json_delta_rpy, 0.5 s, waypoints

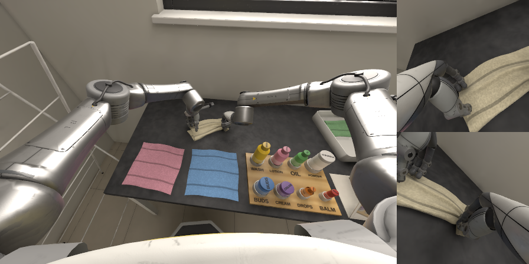R 664 -202 30, 0 0 -100, 99 14 0, 0, tips 19 53 131, 24 60 136, 6 62 136, -11 55 132. L 678 -24 37, -29 -10 -95, -90 -30 31, 38, tips 14 -23 134, 25 -77 135, 7 -78 135, -11 -79 132. Base. Head -4 52. Camera 132 -6 693, 61 -4 -79, -7 -100 0

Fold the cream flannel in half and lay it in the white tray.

{"right": {"position": {"x": -0.2, "y": -0.3, "z": -0.9}, "rotation": {"roll": -0.1, "pitch": 0.1, "yaw": 0.0}, "thumb": {"thumb_x": 1.7, "thumb_y": 22.5, "thumb_z": -13.5}, "index": {"index_x": -2.4, "index_y": -20.1, "index_z": -9.7}, "middle": {"middle_x": 0.0, "middle_y": -11.5, "middle_z": -5.7}, "ring": {"ring_x": 0.0, "ring_y": -0.1, "ring_z": 0.0}}, "left": {"position": {"x": 21.6, "y": -3.2, "z": -0.3}, "rotation": {"roll": 0.2, "pitch": 0.7, "yaw": -4.9}, "grip": 0.38, "thumb": {"thumb_x": 0.4, "thumb_y": -0.3, "thumb_z": 0.0}, "index": {"index_x": 0.0, "index_y": -0.8, "index_z": 0.1}, "middle": {"middle_x": -0.2, "middle_y": 0.1, "middle_z": 0.1}, "ring": {"ring_x": 0.0, "ring_y": -0.1, "ring_z": 0.0}}, "base": {"forward": 0.0, "left": 0.1, "turn_left": 0.0}}
